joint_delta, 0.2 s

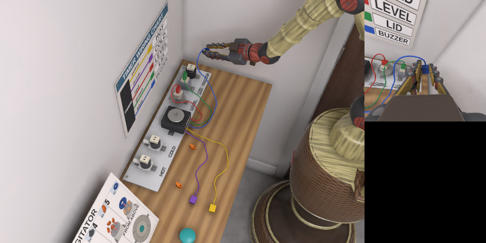R joints 25 4 35 117 -9 -39 -23, 624 -248 212, 84 -29 -46, -9 -91 41, 21. Torso joints 200. Camera 416 908 1385, 15 -55 -82, -96 -27 0

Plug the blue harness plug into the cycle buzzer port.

R538577523442385384682479
